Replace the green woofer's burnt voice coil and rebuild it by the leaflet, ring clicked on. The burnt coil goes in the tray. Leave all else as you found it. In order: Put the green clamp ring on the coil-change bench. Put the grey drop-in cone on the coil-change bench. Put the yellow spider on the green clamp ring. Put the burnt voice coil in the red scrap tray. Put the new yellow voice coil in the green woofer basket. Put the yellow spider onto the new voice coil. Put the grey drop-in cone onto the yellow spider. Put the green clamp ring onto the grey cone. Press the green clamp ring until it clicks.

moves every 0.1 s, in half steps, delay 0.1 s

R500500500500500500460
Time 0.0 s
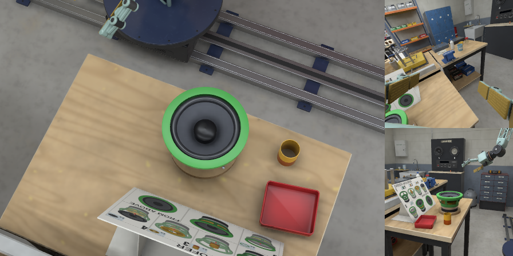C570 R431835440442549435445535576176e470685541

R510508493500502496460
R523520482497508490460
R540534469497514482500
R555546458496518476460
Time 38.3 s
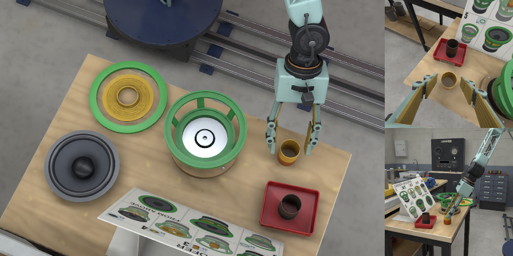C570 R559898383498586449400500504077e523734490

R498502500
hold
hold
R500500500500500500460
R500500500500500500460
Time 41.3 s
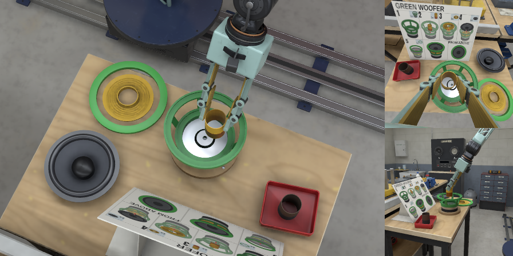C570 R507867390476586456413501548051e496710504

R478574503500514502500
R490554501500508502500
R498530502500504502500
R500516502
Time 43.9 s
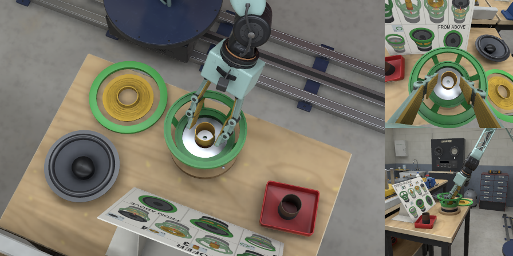C570 R504889390472586458417500555074e501722492

R498450502
R485424509500504500500
R467416520502506498500
R440434536502508498500
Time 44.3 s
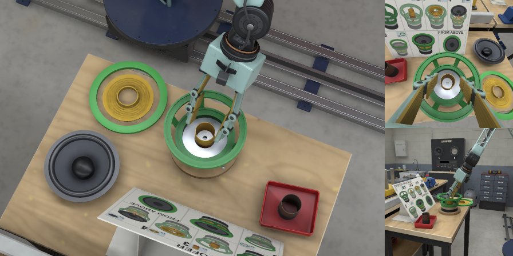C570 R503879391471586457417500556074e499716497

R417462550502510500500
R405488554504510500500
R404496559504510500500
R402504559504510500500
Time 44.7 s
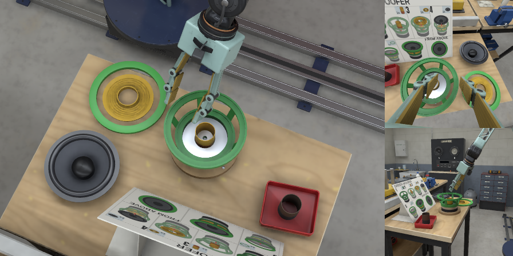C570 R485869402471587460421501561074e486704508

R404510559502510502500
R406522556504510502500
R410536556504512502500
R417556550504512502500
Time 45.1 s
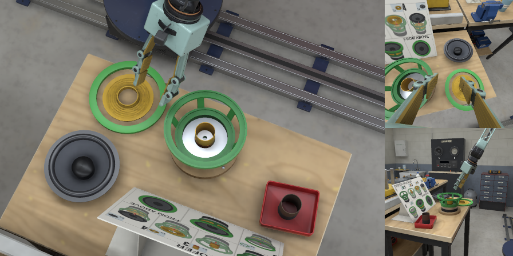C570 R468871412469587462424502565074e478701511

R431574543504512502500
R446590534504512502500
R462598525502512500500
R479590513502510500500
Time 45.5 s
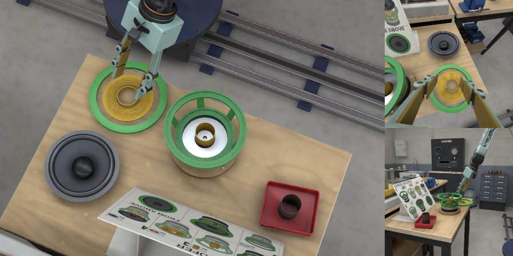C570 R452886422467588466430501571074e473706503

R491574509502506500500
R498548504502504502500
R500526502
hold
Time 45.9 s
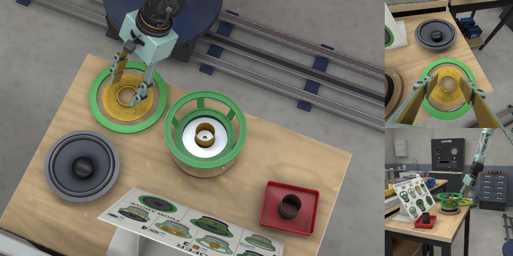C570 R449902424465588469433500575074e473716490

hold
hold
hold
R498514500
R498528500
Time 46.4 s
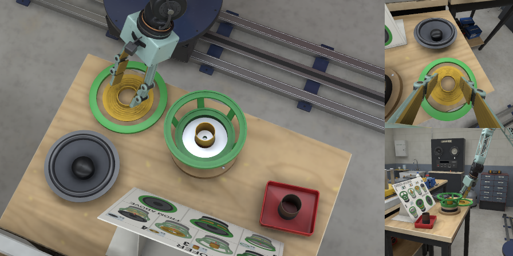C570 R449903424465588469434500575074e474717489

R498534498
R500526500
R500516502
hold
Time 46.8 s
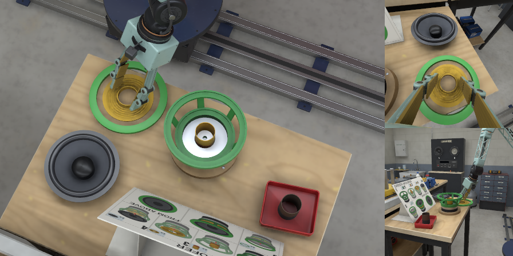C570 R449909424465588470434499575074e474722484

hold
hold
R500500498500500498460
R500500500500500498460
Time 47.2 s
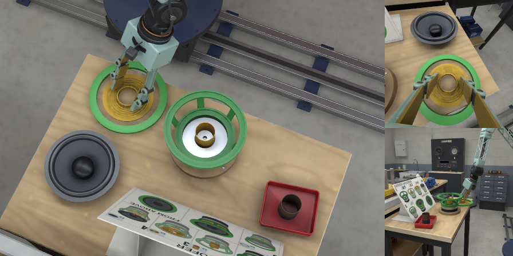C570 R449909424465588469434499575074e474722484

R500500500500500500460
R500500500500500500460
R500500500500500500460
R500500500500500500490
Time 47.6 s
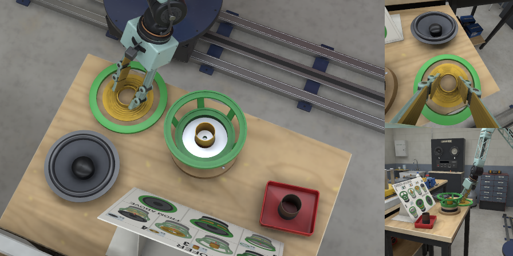C570 R449909424465589469434500575058e474722485

R502496500500500500490
R500476500500500500490
R500452500
R502426500502496500500
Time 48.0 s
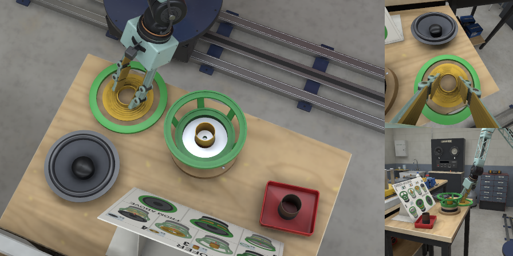C570 R449906424465589469433500575058e473718488

R506408496502494498500
R513400491504494498500
R523400484504492498500
R534408476504492498500
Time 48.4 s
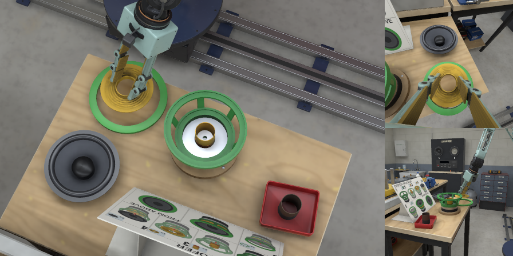C570 R451886422468589468430500571058e471704505

R546414467504492498500
R561432456504492498500
R573450449504490498500
R582468442502490496500
